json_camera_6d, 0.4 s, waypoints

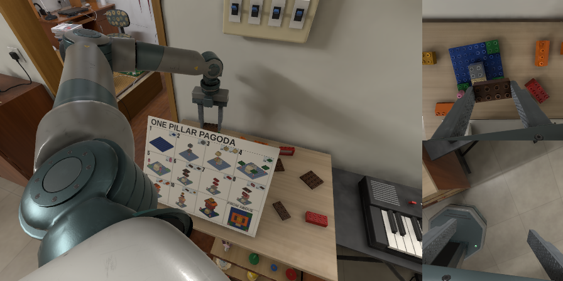R 479 321 201, 0 71 71, 61 56 -56, 128. L -1 -61 842, 1 71 70, 98 14 -16, 62. Base. Head 52 45. Camera 1474, 0 -71 -71
{"right": {"position": [0.479, 0.321, 0.201], "rotation": [0.793, -0.430, 0.431, 0.609, 0.561, -0.561], "gripper": 0.128}, "left": {"position": [-0.001, -0.061, 0.842], "rotation": [0.213, -0.685, 0.696, 0.977, 0.144, -0.157], "gripper": 0.062}, "base": [0.000, 0.000, 0.000], "head": [0.916, 0.784]}

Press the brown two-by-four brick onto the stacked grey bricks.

{"right": {"position": [0.480, 0.320, 0.201], "rotation": [0.794, -0.430, 0.431, 0.609, 0.561, -0.561], "gripper": 0.128}, "left": {"position": [-0.031, -0.051, 0.897], "rotation": [0.186, -0.694, 0.695, 0.983, 0.132, -0.131], "gripper": 0.052}, "base": [0.000, 0.000, 0.000], "head": [0.915, 0.783]}
